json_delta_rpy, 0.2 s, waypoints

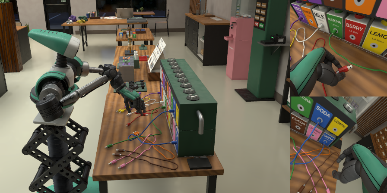R 470 -330 262, 1 -1 -100, 98 -18 1, 14, tips 15 27 124, 15 67 125, 6 43 74, -10 40 66, -22 39 60. L 529 47 75, 31 -40 -86, -60 -79 15, 5, tips 17 -31 124, 16 -56 125, 7 -45 63, -10 -43 56, -22 -42 50. Base. Camera 480 -1735 875, 3 93 -36, 100 -4 -2

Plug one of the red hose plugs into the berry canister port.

{"right": {"position": {"x": -0.1, "y": 0.4, "z": 0.4}, "thumb": {"thumb_x": -0.1, "thumb_y": -0.3, "thumb_z": -0.2}, "index": {"index_x": -0.4, "index_y": 1.2, "index_z": -0.1}, "middle": {"middle_x": -0.1, "middle_y": 0.3, "middle_z": -0.2}, "ring": {"ring_x": -0.2, "ring_y": 0.4, "ring_z": -1.0}, "little": {"little_x": 0.3, "little_y": 0.0, "little_z": 0.1}}, "left": {"position": {"x": 23.7, "y": 17.1, "z": -0.8}, "rotation": {"roll": -1.0, "pitch": 1.0, "yaw": 16.1}, "grip": 0.00, "thumb": {"thumb_x": 1.0, "thumb_y": -13.5, "thumb_z": -4.0}, "index": {"index_x": 2.5, "index_y": 13.5, "index_z": -5.0}, "middle": {"middle_x": 0.0, "middle_y": 0.0, "middle_z": -0.1}, "ring": {"ring_x": -0.1, "ring_y": -0.2, "ring_z": 0.0}, "little": {"little_x": 0.6, "little_y": 0.0, "little_z": 0.8}}, "base": {"forward": 0.0, "left": 0.4, "turn_left": 0.0}}
